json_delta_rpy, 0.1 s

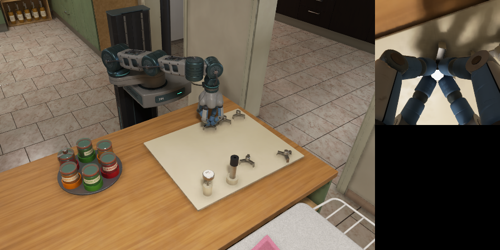R 491 51 48, 0 0 -100, 90 43 0, 11, tips 0 -15 156, 15 0 156, 0 15 156, -15 0 156. Base. Camera 1382 -676 847, -67 46 -58, 56 83 0

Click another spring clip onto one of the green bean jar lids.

{"arm": {"position": {"x": -0.3, "y": -3.1, "z": 5.1}, "grip": 0.00}}
